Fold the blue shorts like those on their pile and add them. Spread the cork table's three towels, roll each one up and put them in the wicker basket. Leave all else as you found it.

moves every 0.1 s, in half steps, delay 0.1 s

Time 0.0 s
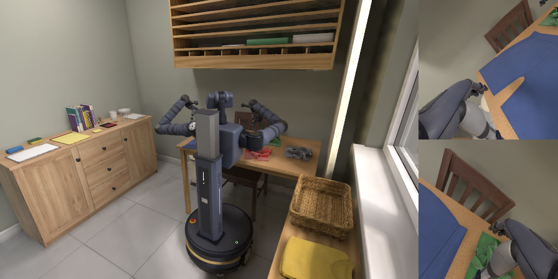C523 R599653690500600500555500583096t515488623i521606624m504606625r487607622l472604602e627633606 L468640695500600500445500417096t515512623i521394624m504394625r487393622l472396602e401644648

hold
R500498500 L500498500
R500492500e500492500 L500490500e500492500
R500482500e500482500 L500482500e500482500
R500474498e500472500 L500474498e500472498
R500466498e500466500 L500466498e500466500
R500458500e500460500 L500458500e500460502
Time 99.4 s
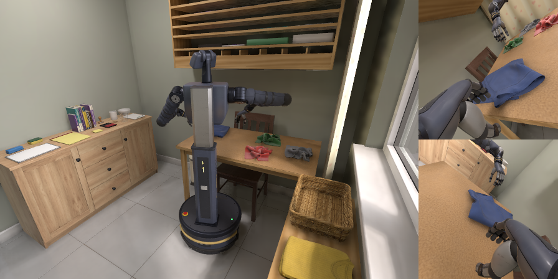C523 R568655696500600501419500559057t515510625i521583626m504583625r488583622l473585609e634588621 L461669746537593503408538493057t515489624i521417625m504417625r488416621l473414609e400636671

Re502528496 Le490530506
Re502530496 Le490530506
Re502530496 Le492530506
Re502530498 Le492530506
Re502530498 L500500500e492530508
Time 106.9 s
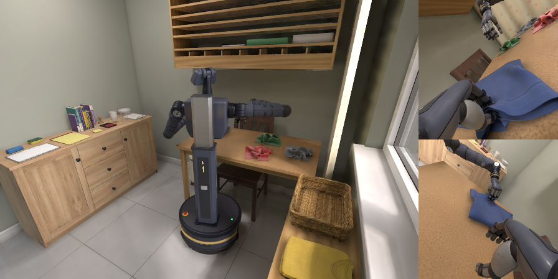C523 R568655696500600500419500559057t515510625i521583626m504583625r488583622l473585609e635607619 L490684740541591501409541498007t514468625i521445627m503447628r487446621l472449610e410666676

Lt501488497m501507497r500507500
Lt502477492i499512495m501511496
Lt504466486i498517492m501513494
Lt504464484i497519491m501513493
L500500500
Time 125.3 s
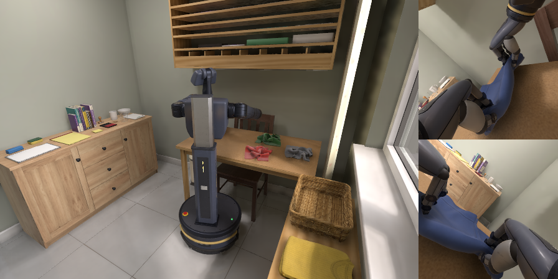C523 R532667761474596510411472536005t517529624i521550626m502549626r487548621l473549610e597628678 L518667724490596526536528411003t516469624i521451625m502452626r487452622l473412610e462602715

R484466507 L486466505e490460499
R486462507 L484466507e480468501
R486464507 L484466507e478474501
R486466507 L488466505e482466499
R492478504 L492478502e494472496
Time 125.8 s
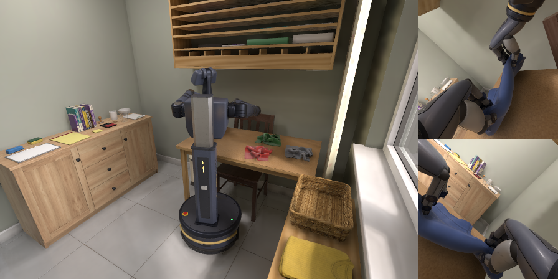C523 R528658763474596510411472536005t517529624i521550626m502549626r487548621l473549610e596623680 L514658726490596526536528411003t516469624i521451625m502451626r487452622l473412610e458591715

hold
hold
hold
hold
R500496500 L500498498
R500490500e498490502 L500490498e500490500
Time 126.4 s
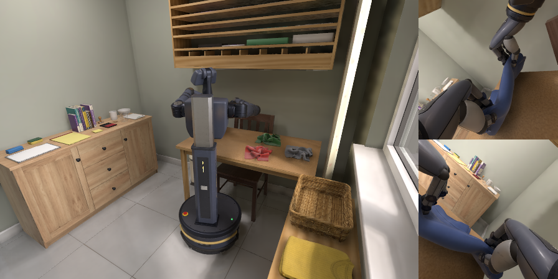C523 R527656764474596510411472536005t517529624i521550626m502549626r487548621l473549610e595622681 L514656727489596526536528411003t516469624i521451625m502451626r487452622l473412610e457587714

R500476500e498476502 L500476498e500478500
R500464500e498464500 L500464498e500464500
R500452498e498456502 L500454498e500456500
R500444500e500450502 L500446498e498450500
R500444500e500450502 L498444498e496450498
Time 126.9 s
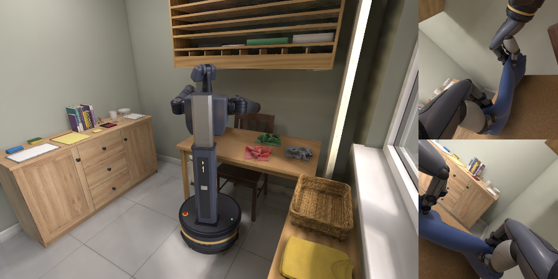C523 R527649764474596510411472536005t518529624i521550626m502549626r487548621l473549610e595614681 L514649726489596526536528411003t516469624i521451625m502451626r487452622l473412610e457580714

R500454500e500456502 L498454498e498456500
R500460500e500458500 L500460500e500460500
R502460500e500458500 L500462500e502460500
R502456500e500456500 L500456498e500456500
R500454498e498456500 L500454498e500456500
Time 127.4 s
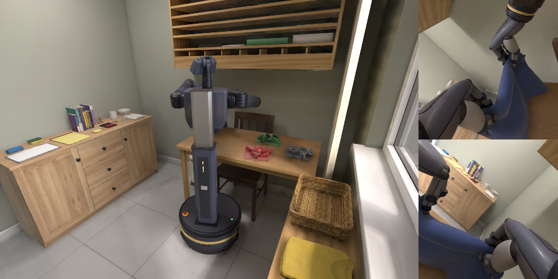C523 R527636764474596510411472536005t518530624i521550626m502549626r487548621l473549610e595602681 L514636727489596526536528411003t516469624i521451625m502451626r487452622l473412610e457568714

R498454498e498456502 L500454498e500456500
R500454500e498454502 L500454498e500456500
R500454500e498454502 L500454498e500454500
R500456500e498456500 L500458498e500456500
R500466500e498460500 L500466498e502460500
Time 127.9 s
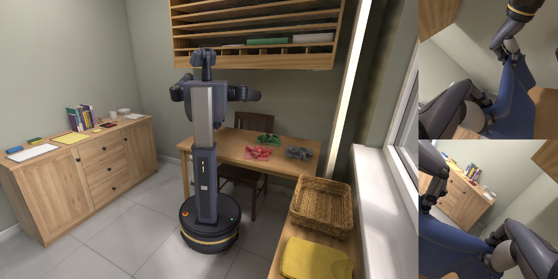C523 R527624764474596510411472536005t518530624i521550626m502549626r487548621l473549610e595590681 L514624726489596526536528411003t516469624i521451625m502451626r487452622l473412610e457555714

R500478500e498472500 L500478498e504474498
hold
hold
hold
hold
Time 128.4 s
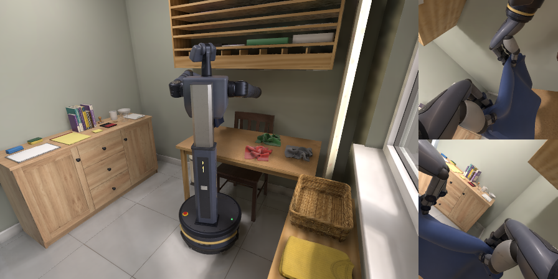C523 R527619764474596510411472536005t518530624i521550626m502549626r487548621l473549610e595584681 L514619726489596526536528411003t516469624i521450625m502451626r487452622l473412610e458550714

hold
hold
hold
hold
hold
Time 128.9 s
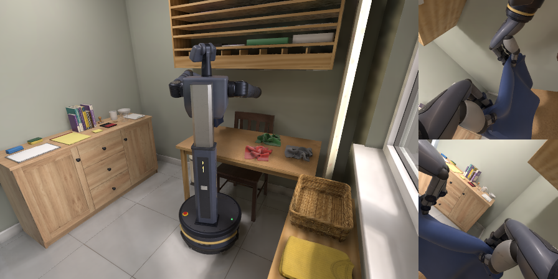C523 R527619764474596510411472536005t518530624i521550626m502549626r487548621l473549610e595584681 L514619726489596526536528411003t516469624i521450625m502451626r487452622l473412610e458550714

hold
hold
hold
hold
hold
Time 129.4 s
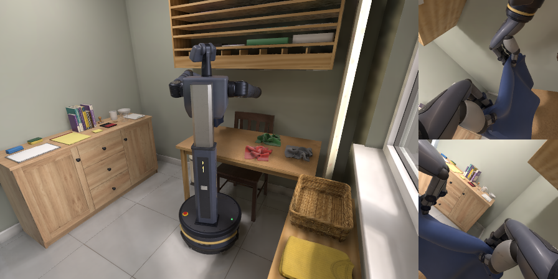C523 R527619764474596510411472536005t518530624i521550626m502549626r487548621l473549610e595584681 L514619726489596526536528411003t516469624i521451625m502451626r487452622l473412610e458550714

hold
hold
hold
hold
hold
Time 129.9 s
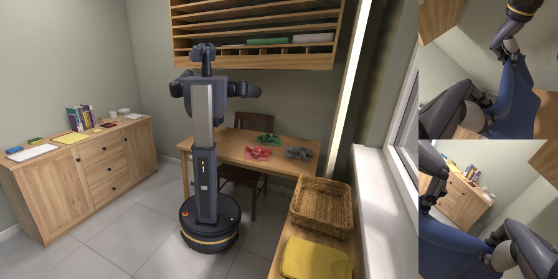C523 R527619764474596510411472536005t518530624i521550626m502549626r487548621l473549610e595584681 L514619726489596526536528411003t516469624i521451625m502451626r487452622l473412610e458550714

hold
hold
R508498496500510502500 L492498500500508500500
R518498491500520502500 L484498503502516500500
R521498489502524502500 L480498505504520500500
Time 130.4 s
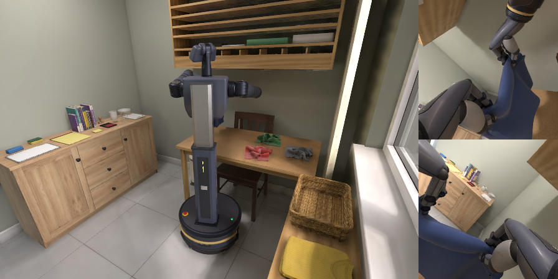C523 R528619763474596511412472538005t517530624i521550626m502549626r487548621l473549610e596584680 L513619727490596526534528410003t516469624i521451625m502451626r487452622l473412610e456549714

R519498487502524504500 L480498505504522502500
R517498487502524504500 L482498507502522502500
R517498487502524502500 L482498509502520500500
R517498485502524502500 L482498509504520500500
R517498483502524504500t502533487 L482498509504522502500e462486498
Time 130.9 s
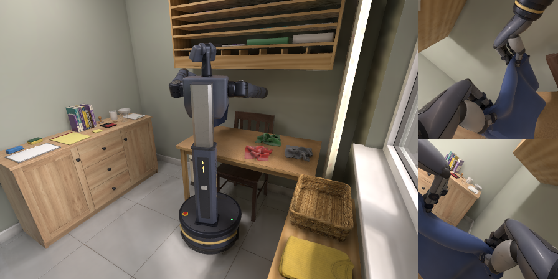C523 R533619761475595518423469556005t517530624i521550626m502549626r487548621l473549610e607584673 L509619729495595530516531406003t517469624i521450625m502451626r487452622l473412610e447546715

R515498483502524504500 L485498511504522502500e462482496
R515496483502524502500 L485498513504522500500e462486494
R513496483502524502500 L487500513502520500500
R513498481504524502500 L485498515502520500500
R511500479502524502500e519500477 L487498515504522500500
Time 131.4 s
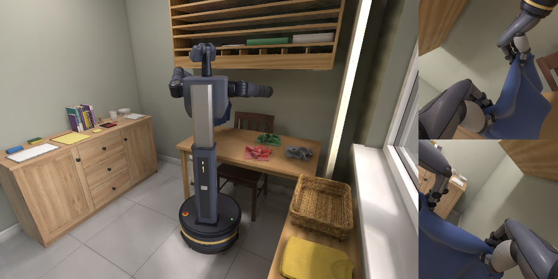C523 R537618756478594526439466571005t517530624i521551626m502549626r487548622l473549610e614581666 L505619732501594534497534406003t517469624i521450625m502451626r487452622l473412610e437543714

R511500479502524502500e515506479 L487498515504522500500
R511498479504524502500 L489498515504522500500
R509498480504524502500 L489498517504522500500
R509498480502524502500 L491498518504520500500
R507498480502524502500 L491498518504520498500e453510490
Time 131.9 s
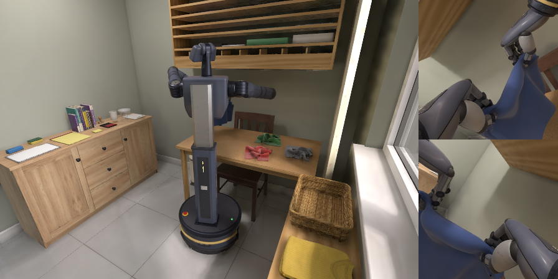C523 R540618751483593533457462582005t516530624i521551626m502549626r487548622l473549610e618584660 L503618737509593536478537410003t517468624i521450625m502451626r488453622l473412610e425542712

R505498478504524502500 L491500518504522498500e445522489
R505498478504524500500 L493500518504522500500e447522489
R503498478504524500500 L495498520504520500500e451524488
R501498478504524500500 L495498520504520498500e451526486
R501498478502524500500 L495500520504522498500e459520486
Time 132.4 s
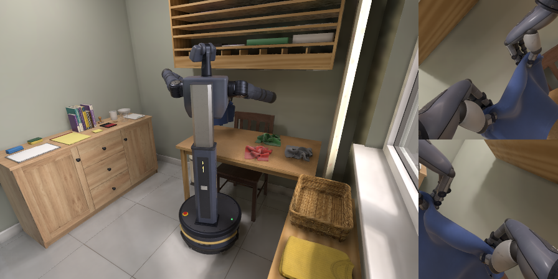C523 R542618746490591540477459588005t516530624i521551626m502549626r487548622l473549610e618591657 L502618741517591537462540417003t517468624i521450625m502451626r488453622l473412610e412547709

R499498478502524500500 L497498522504522498500e465510486
R499498478504524500500 L497498522502520498500
R499500478504522500500 L499498520502520498500
R499498486502514500500
L498500504502504500500
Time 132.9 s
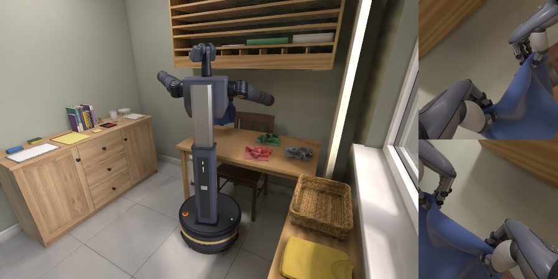C523 R542618740498590544497456590005t515530624i521551626m502549626r487548622l473549610e615596658 L502618747526590534447543427002t518468624i521450625m502451626r488453622l473412610e404550706

hold
hold
hold
hold
hold
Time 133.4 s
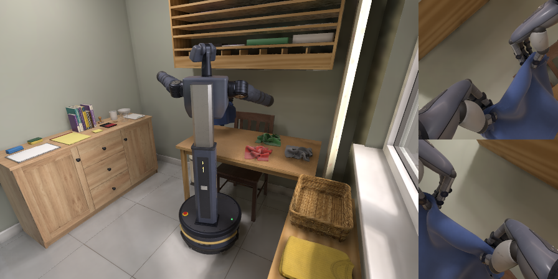C523 R542618739499590544499456590005t515530624i521551626m502549626r487548622l473549610e614597658 L503618747527590534445544429002t518468624i521450625m502451626r488453622l473412610e403550705

hold
hold
hold
hold
hold
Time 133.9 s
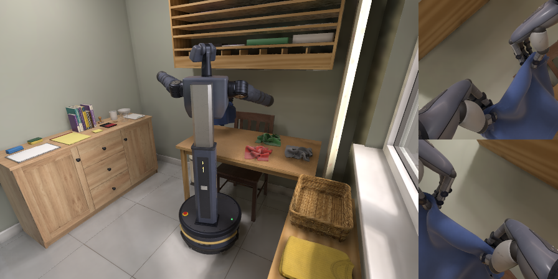C523 R542618739500590544499456590005t515530624i521551626m502549626r487548622l473549610e614597658 L502618747527590534445544429002t518468624i521450625m502451626r488453622l473412610e403550705

hold
hold
hold
hold
hold
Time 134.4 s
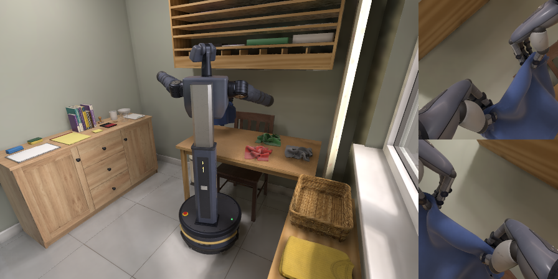C523 R542618739500590544499456590005t515530624i521551626m502549626r487548622l473549610e614597658 L502618747527590534445544429002t518468624i521450625m502451626r488453622l473412610e403550705

hold
hold
hold
hold
hold
B496500499
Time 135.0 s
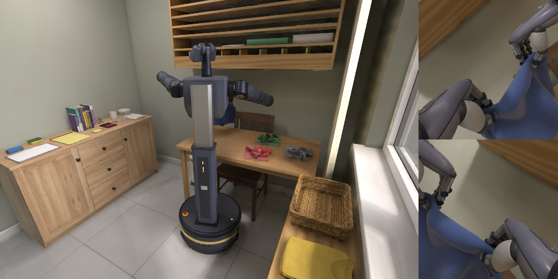C523 R542618739500590544499456590005t515530624i521551626m502549626r487548622l473549610e614597658 L502618747527590534445544429002t518468624i521450625m502451626r488453622l473412610e403550705

B490500497
B484500494
B478500492
B471500490
B465501487
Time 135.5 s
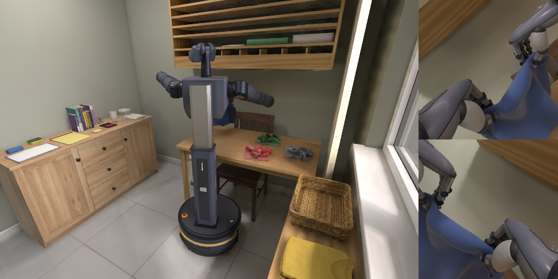C523 R542618733500590544500456590005t515530624i521550626m502549626r487548622l473549610e613597651 L503618741528590534445544429002t518468624i521450625m502451626r488453622l473412610e403550700

B460501485
B455501486
B449501486
B444501484
B441501482
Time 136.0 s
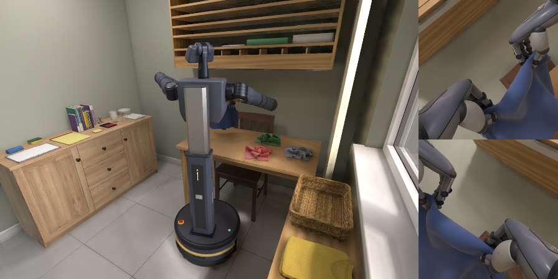C523 R544618708502590544505456590005t515530624i521550626m502549626r487548622l473549610e611597622 L505618718529590532441544432002t518468624i521450625m502451626r488453622l473412610e403550682

R500496496 B438501481
B434501480
R502498498 B431501479
B429502478
B428502478
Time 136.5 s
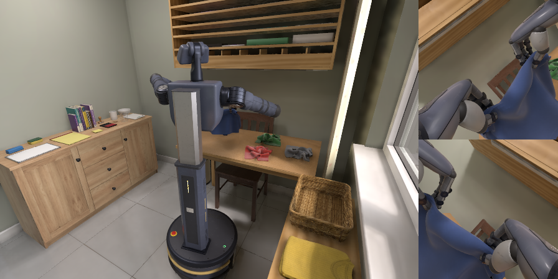C523 R543618670505590543511456589005t515530624i521550626m502549626r487548622l473549610e604597580 L505618683532590530436544437002t518468624i521450625m502451626r488453622l473412610e401550655

B427502479
B427501479
B428502479
B428502478
B429502479
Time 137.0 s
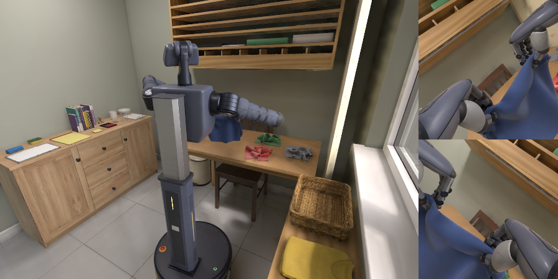C523 R539618627509590543519456588005t515530624i521550626m502549626r487548622l473549610e592597532 L502618643534590528431544442002t518468624i521450625m502451626r488453622l473412610e396550624

B432501481
B435501481
B437501481
B440501481
R500500500 B445501483
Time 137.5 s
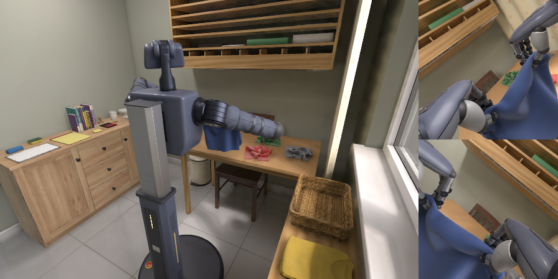C523 R532617587513590542526456586005t515530624i521550626m502549626r487548622l473549610e577597489 L496618606536590525427544448002t518468624i521450625m502452626r488453622l473412610e389550596

B450501484
L498500506 B455501486
B460501488
B465501491
B471501493
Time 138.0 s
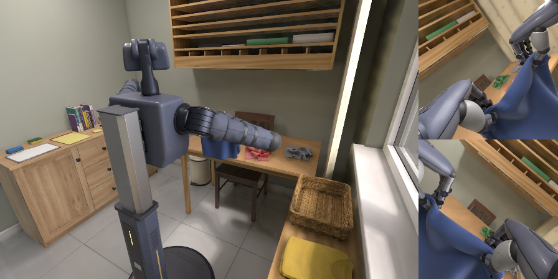C523 R525617559515590541531456584005t515530624i521550626m502549626r487548622l473549610e564597458 L491618580538590523424544452002t518468624i521450625m502452626r488453622l473412610e383550576

B477500494
B484500496
B490500497
hold
B498500494
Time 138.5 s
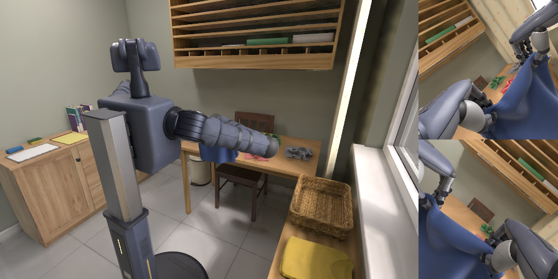C523 R521617547516590541532456584005t515530624i521550626m502549626r487548622l473549610e558597446 L487618569538590522423544454002t518468624i521450625m502452626r488453622l473412610e380550568

B497500488
B494500481
B492501474
L500496498 B489501468
R502498496 B486501462
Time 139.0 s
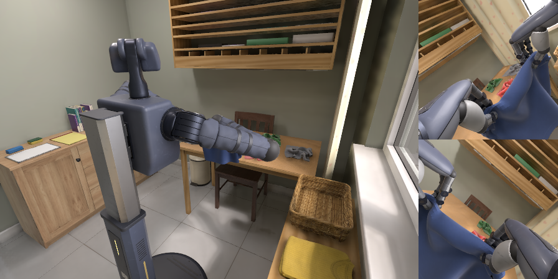C523 R525618541518590540537456582005t515530624i521550626m502549626r487548622l473549610e557597437 L493618565539590520421544458002t518468624i521450625m502452626r488453622l473412610e385550568

L500500500 B484501457
B482501450
B480501445
R502498496 B478502440
B477502435
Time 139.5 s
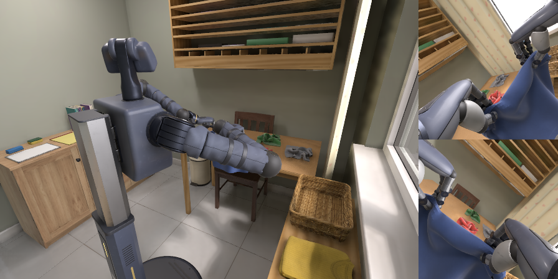C523 R536618515525590536551456574005t515530624i521550626m502549626r487548622l473549610e548597407 L508618544542590513414544473002t519468624i521450625m502452626r488453622l473412610e403551566

L500498498 B475502432
L500498500 B474502429
B473502425
B472502421
B471503419
